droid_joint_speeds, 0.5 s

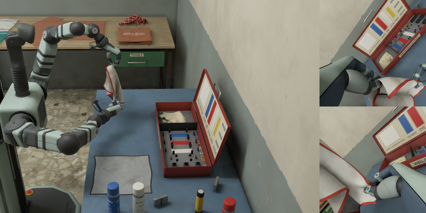R joints 105 38 64 121 -18 28 2, 491 72 149, 1 100 -1, 100 -1 -1, 0, tips 12 34 104, 18 40 105, 2 38 106, -10 38 102. L joints 163 10 54 71 75 -42 -34, 489 107 335, 1 -1 -100, -100 0 -1, 0, tips 12 -32 105, 17 -42 106, 3 -41 105, -11 -39 102. Torso joints 555. Base. Camera 556 -1609 1132, 8 85 -52, 100 -8 3

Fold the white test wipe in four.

[0.39, 0.20, -0.04, 0.08, 0.50, -0.20, 0.25, 1.00, 0.000, 0.000, 0.000, 0.000, 0.000, 0.000, 0.000, 0.000, 0.000, 0.000, 0.000, 0.000, -0.02, 0.13, 0.06, 0.11, -0.06, 0.05, 0.02, 1.00, 0.000, 0.000, 0.000, 0.000, 0.000, 0.000, 0.000, 0.000, 0.000, 0.000, 0.000, 0.000, 0.000, 0.000, 0.000, 0.000]
